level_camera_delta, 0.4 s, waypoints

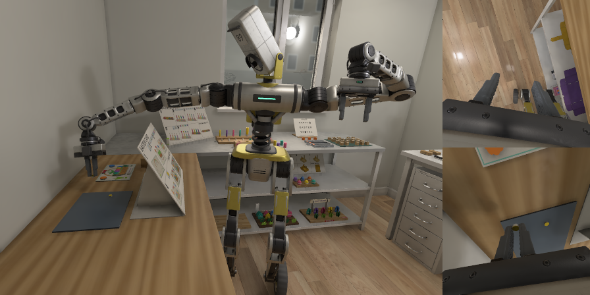R -529 415 930, 13 95 -28, 98 -8 17, 12. L 430 111 761, -11 94 -32, -95 0 31, 60. Base. Camera 495, 1 29 96, 100 -4 0

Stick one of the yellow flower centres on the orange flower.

R480520590498501509498 L500500499 B500500500
